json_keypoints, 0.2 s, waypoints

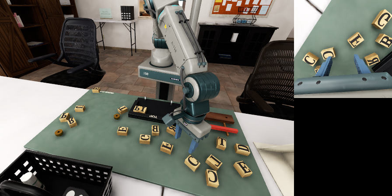R 605 273 84, -1 0 -100, -58 -82 1, 58. Base. Camera 927 263 476, -75 -32 -57, -40 92 1
{"arm": {"points": [605.2, 273.1, 204.2, 627.1, 304.4, 83.9, 582.0, 240.9, 84.4]}, "base": [0.0, 0.0, 0.000]}

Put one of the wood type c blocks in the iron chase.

{"arm": {"points": [627.0, 309.8, 192.1, 645.9, 343.5, 72.0, 608.7, 275.1, 72.2]}}
